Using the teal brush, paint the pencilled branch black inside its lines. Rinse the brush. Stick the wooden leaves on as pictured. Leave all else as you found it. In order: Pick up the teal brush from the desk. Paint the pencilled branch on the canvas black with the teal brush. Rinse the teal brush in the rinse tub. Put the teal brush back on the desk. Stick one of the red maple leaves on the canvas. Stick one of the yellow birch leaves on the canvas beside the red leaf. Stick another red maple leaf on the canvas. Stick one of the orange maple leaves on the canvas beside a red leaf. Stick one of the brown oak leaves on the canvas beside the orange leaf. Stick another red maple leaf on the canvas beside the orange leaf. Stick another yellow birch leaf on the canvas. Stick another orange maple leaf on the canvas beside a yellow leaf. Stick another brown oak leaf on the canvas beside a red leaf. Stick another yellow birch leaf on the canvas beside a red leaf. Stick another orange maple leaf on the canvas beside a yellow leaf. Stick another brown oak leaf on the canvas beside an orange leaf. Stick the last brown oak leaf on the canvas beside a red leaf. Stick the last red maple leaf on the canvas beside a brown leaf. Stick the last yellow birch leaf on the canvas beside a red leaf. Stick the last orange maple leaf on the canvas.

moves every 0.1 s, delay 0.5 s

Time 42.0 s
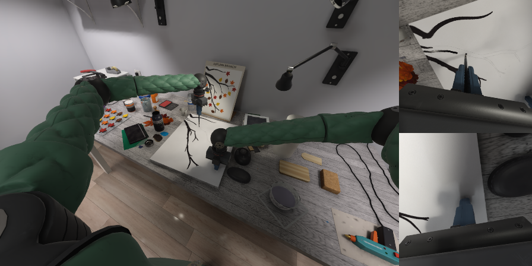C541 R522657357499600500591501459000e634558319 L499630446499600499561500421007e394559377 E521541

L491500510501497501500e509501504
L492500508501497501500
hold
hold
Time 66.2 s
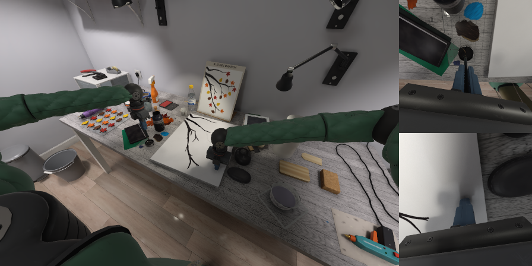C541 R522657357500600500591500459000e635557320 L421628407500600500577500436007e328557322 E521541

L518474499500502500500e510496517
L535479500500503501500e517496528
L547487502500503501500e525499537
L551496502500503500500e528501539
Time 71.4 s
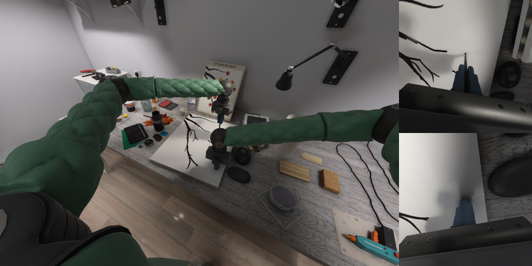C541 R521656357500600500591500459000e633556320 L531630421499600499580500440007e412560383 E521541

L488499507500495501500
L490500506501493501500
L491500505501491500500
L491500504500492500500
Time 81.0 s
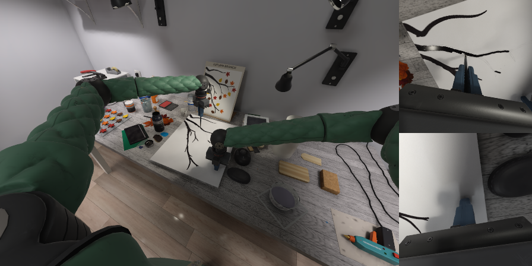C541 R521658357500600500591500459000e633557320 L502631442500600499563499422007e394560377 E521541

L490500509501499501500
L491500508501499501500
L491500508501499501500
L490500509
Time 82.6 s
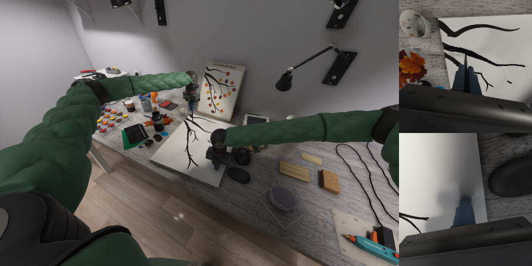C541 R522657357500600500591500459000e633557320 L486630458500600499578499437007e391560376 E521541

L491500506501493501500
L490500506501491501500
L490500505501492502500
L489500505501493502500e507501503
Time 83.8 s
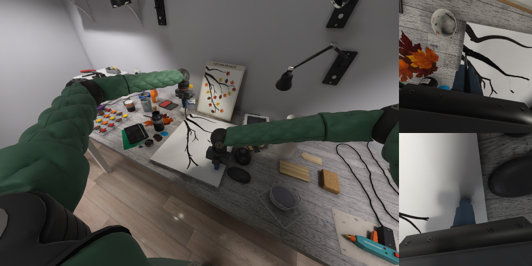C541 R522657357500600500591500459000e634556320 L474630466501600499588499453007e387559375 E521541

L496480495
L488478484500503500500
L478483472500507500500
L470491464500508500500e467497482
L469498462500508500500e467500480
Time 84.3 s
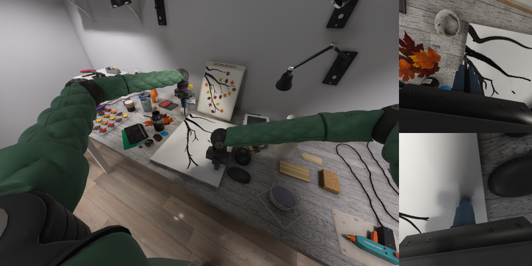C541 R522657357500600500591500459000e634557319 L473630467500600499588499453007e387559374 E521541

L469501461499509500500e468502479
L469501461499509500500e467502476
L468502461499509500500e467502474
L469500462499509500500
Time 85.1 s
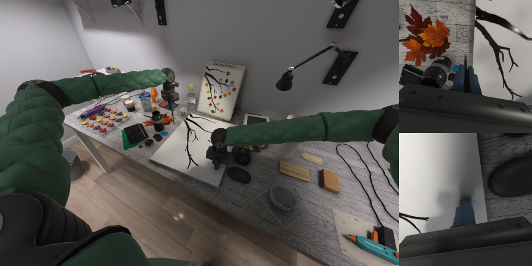C541 R522656357500600500591500459000e634556319 L453623444499600500578501438007e360555358 E521541

L469501462499509500500
L471501464500508500500
L477501471500506500500
L484500479499504500500
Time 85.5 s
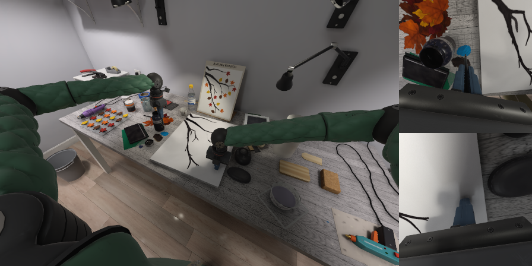C541 R522656357500600500591500459000e634556319 L441624430499600500570500429007e345556344 E521541

L492499489499502500500
L498499497500501500500
hold
L501498499
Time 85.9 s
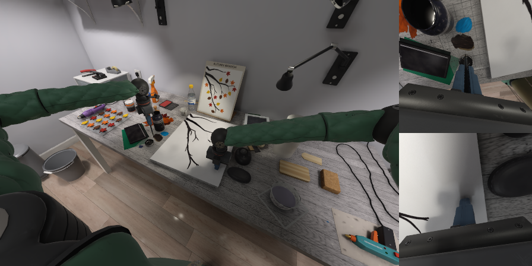C541 R522656357500600500591500459000e635556320 L425625412500600500559500419007e332556327 E521541

L500499498
L500505499
L500511499
L500514499
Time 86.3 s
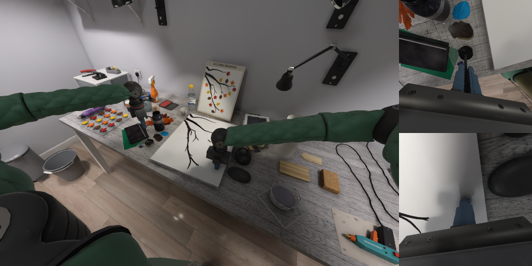C541 R522656357500600500591500459000e635557320 L421626407500600499555500417007e328556322 E521541

L500513499
L501507499
L501499499
L501488499e502496505
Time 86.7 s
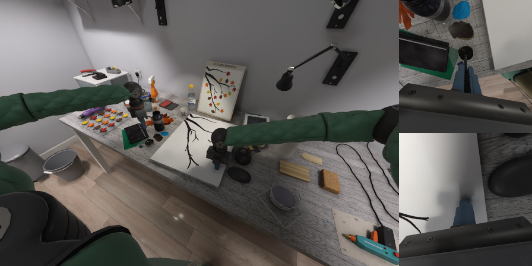C541 R522656357500600500591500459000e635557320 L421627407500600499555500417007e328556322 E521541

L503478499
L517475500500502500500
L533479502500504500500
L546487505500506501500
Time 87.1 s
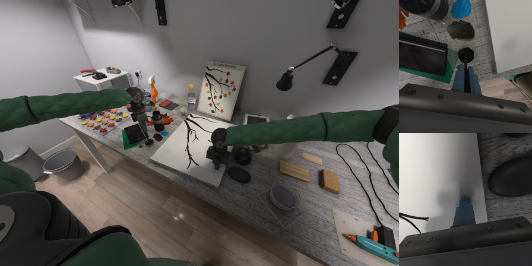C541 R522656357500600500591500459000e635556320 L420633407500600499555500417007e329557322 E521541

L551495505500507501500
L553498505500507500500e533501542
L552499505500506499500e534499540
L551498505501506499500
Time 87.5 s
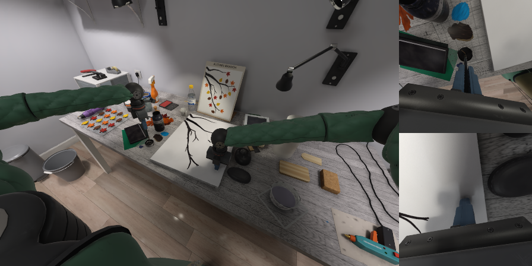C541 R522657357500600500591500459000e635557320 L423626407500600500554500416007e330556324 E521541

L550498504501507500500
L551498504500507500500
L552499505500506500500e542503536
L552499505500506500500e545502535
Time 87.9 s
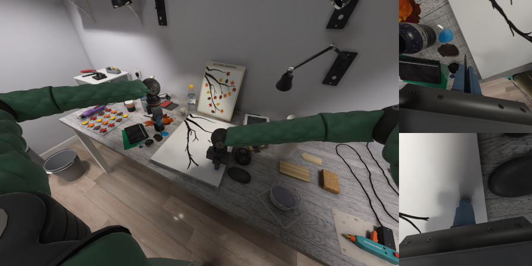C541 R522657357500600500591500459000e635557320 L444624409499600499546500411007e341556339 E521541

L552498505500507500500e544502532
L551499505501507500500e546503530
L551499505501506500500e546502528
L553498505500506499500e549502527
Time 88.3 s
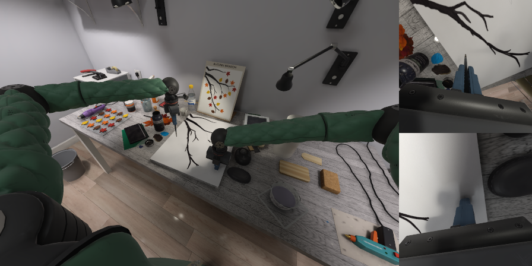C541 R522657357500600500591500459000e634557320 L464623412499600500538500407007e355556354 E521541

L551498505500506500500
L553496505501507500500
L552499504501507500500
L551499504500506499500e552504518
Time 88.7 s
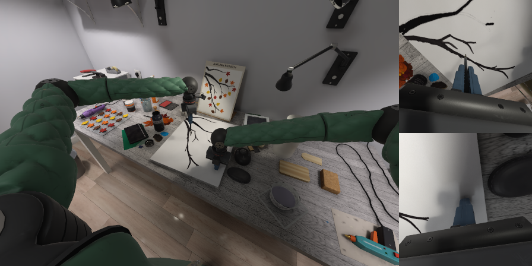C541 R522657357500600500591500459000e634557320 L489624414499600500527500404007e373557367 E521541

L549500504500506499500e549503515
L534504503501505500500
L520510501
L508506500
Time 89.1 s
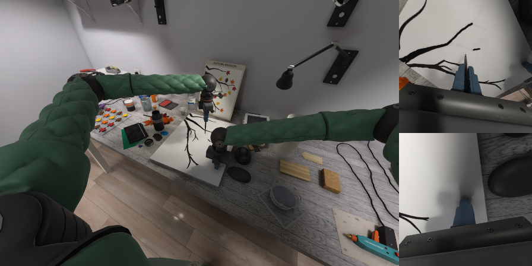C541 R522655357500600500591500459000e634556319 L512622417498600500518500402007e393555377 E521541

hold
hold
L497502500500501500500
L495507502
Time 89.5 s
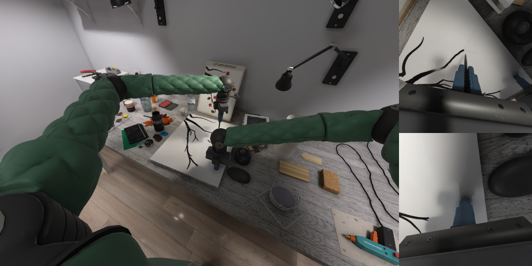C541 R521657357499600500591501459000e633556320 L531625419498600500509500400007e411557383 E521541

L496508501
L499506500
L500503499
L500501498
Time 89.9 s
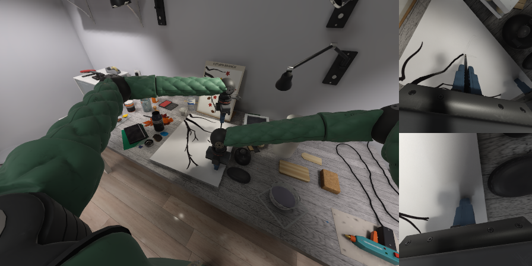C541 R521657357500600500591500459000e633556319 L533627419499600500509500400007e413558383 E521541

L501501495500499499500
L501501491500498500500
L502500487499498500500
L502500484499498500500
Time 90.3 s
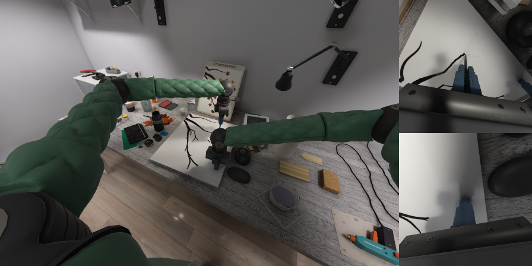C541 R521657357500600500591500459000e633556320 L532630420499600500508500400007e412560383 E521541

L502501484499501500500
L502501483499503500500
L501500484499503500500e504501501
L501500486499503500500
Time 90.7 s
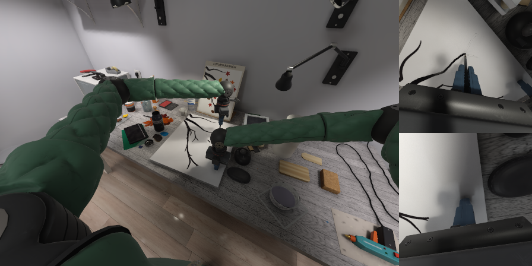C541 R521657357500600500591500459000e633556320 L532630419499600501509501400007e411560383 E521541

L501500491
L499500495
L493496496499503500500
L484493495499506500500
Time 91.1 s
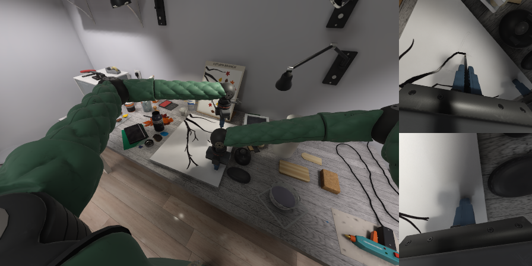C541 R521657357500600500591500459000e633556320 L533630413499600501508501400007e411561383 E521541

L471493493499511500500
L460496490500514500500
L460498490500514500500
L469499492500512501500e477500491
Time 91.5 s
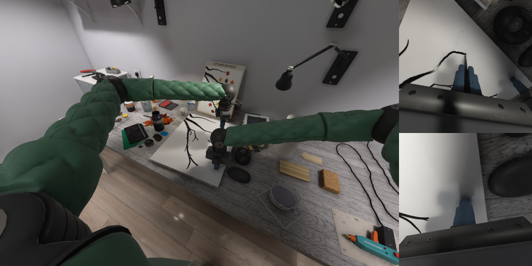C541 R521656357500600500591500459000e633556320 L533630410500600501506501400007e410559383 E521541

L483503495500507501500e490499496
L495505498e500502500
L499504499e503506501
L500501500
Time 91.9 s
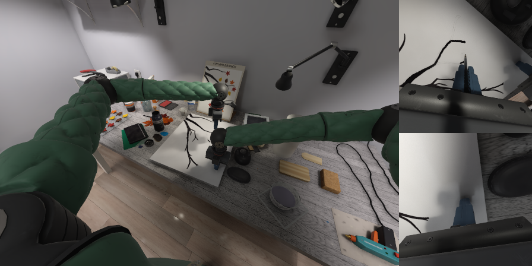C541 R521656357500600500591500459000e633556320 L520628407500600500490500400007e398559379 E521541

L500500502500500500500
L501500505
L502500509501497501500
L503500511501495501500
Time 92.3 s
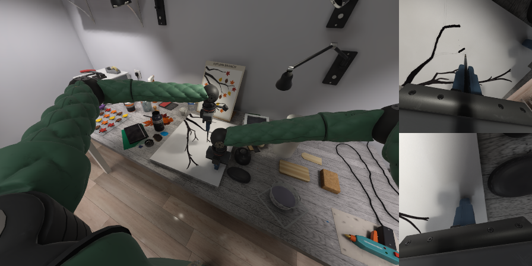C541 R522656357500600500591500459000e634556320 L512629405500600500479500402007e390558376 E521541

L503500510501493500500
L503500508501491500500
L502500508501490500500
L501500509501490500500
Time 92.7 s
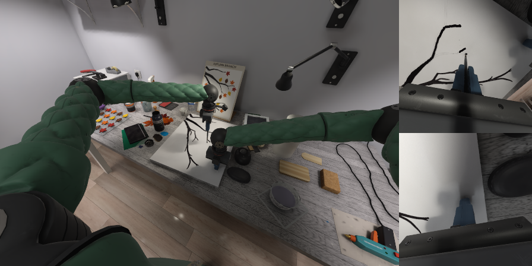C541 R522656357500600500591500459000e634556320 L512630406500600499479499402007e390559376 E521541

L500500510502491500500
L500500511502493500500
L500500513501495500500
L501500513e508502503
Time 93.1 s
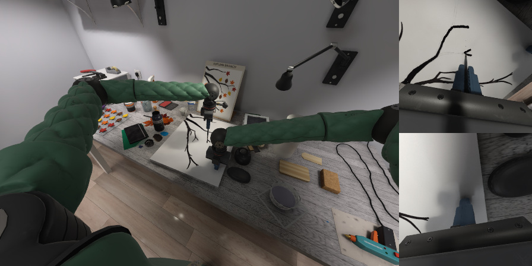C541 R521656357500600500591500459000e633556320 L513630411499600499489499401007e392559377 E521541

L501500513501497500500e508501503
L500500513501495500500e508503503
L499500512501493500500e508503503
L499500513501490500500
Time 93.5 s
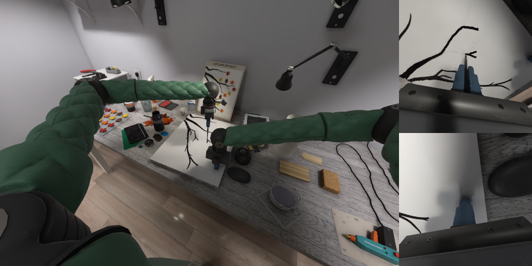C541 R521656357500600500591500459000e633556320 L512630414499600499500499400007e393560377 E521541

L499500513502489500500
L498500512502488500500
L498500510501490500500
L497500509501492501500
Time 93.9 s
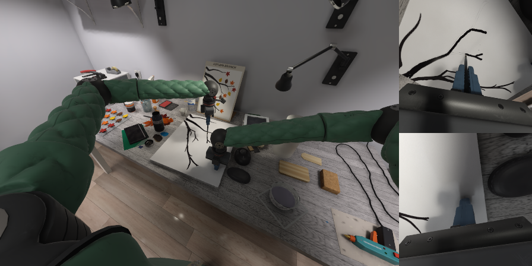C541 R521657357500600500591500459000e633557320 L512630421499600499506499400007e395560378 E521541

L497500508501495501500
L497500507501499500500
L498500507
L498500507501501501500
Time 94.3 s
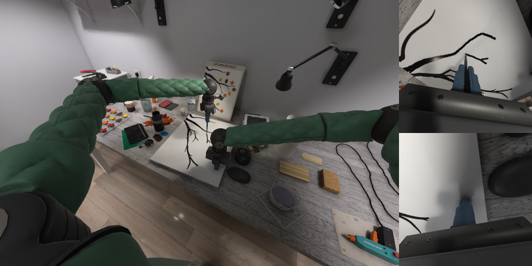C541 R521657357500600500591500459000e633557320 L512630426500600500522500402007e396560378 E521541

hold
hold
L500500499501500500500
hold
